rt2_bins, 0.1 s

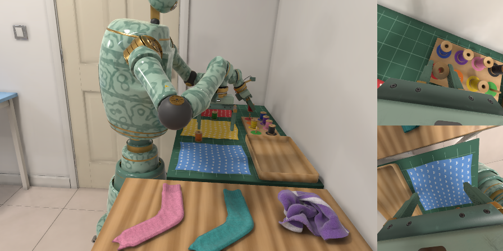R 341 -250 163, 1 0 -100, -100 0 -1, 110. L 575 283 87, 57 8 -82, 14 -99 0, 34. Base. Camera 270 -1186 521, -3 93 -36, 100 5 4

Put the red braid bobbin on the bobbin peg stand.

0 128 128 128 128 128 128 0 128 128 127 128 128 128 184 128 128 128
